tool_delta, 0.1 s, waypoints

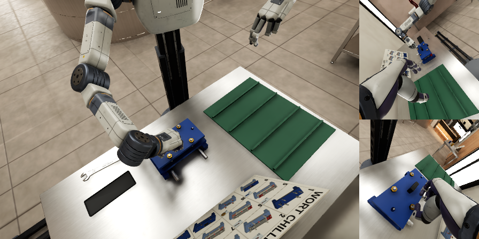R -102 617 306, 0 100 0, 64 0 77, 13, tips 17 27 106, 17 67 107, 7 43 74, -10 40 66, -21 39 60. L 245 398 609, 0 100 0, 78 0 63, 70, tips 15 -5 125, 24 -89 125, 6 -89 125, -10 -40 66, -22 -40 59. Base. Camera 745, -9 82 57, 99 10 0

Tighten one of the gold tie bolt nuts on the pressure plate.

R494487543500500479500t500500500i500501500m500500499r500500500l500500500 L500500500500500500501t500500500i500500500m500499500l500500500 B500500500
